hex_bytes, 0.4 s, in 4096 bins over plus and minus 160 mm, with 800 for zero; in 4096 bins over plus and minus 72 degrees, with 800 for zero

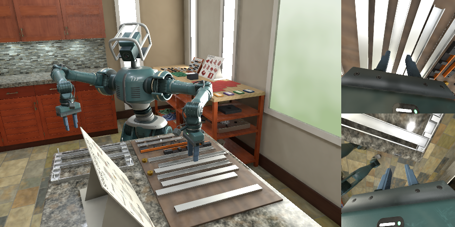R -530 480 1216, 0 100 -1, -65 -1 -76, 36. L 78 532 966, -1 100 0, -36 -1 93, 42. Base. Camera 1524, -1 33 94, 100 3 0

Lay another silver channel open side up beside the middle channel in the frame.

7CB8187E380C7FE7A7AC27937729308057FE8209E2800800800
